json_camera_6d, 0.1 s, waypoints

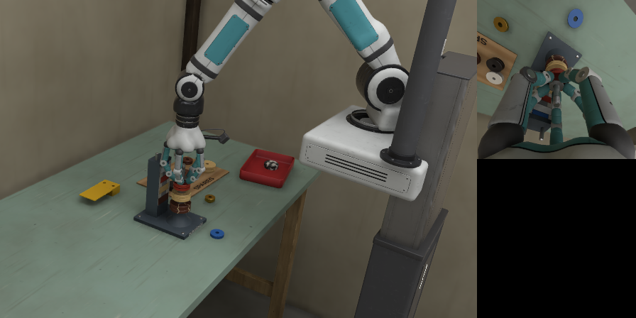R -147 47 1424, -11 91 41, -75 19 -64, 23, tips 0 -21 146, 19 -6 145, 11 15 146, -12 16 145, -19 -6 145. Camera 789, 12 -90 -41
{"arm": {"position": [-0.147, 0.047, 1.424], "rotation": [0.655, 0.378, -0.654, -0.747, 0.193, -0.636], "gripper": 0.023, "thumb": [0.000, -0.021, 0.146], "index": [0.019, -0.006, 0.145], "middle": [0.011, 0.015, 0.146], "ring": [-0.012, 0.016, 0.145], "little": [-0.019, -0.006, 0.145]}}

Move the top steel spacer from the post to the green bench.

{"arm": {"position": [-0.147, 0.045, 1.423], "rotation": [0.648, 0.380, -0.660, -0.753, 0.190, -0.631], "gripper": 0.007, "thumb": [0.000, -0.017, 0.144], "index": [0.015, -0.005, 0.143], "middle": [0.009, 0.011, 0.143], "ring": [-0.009, 0.013, 0.143], "little": [-0.015, -0.005, 0.143]}}
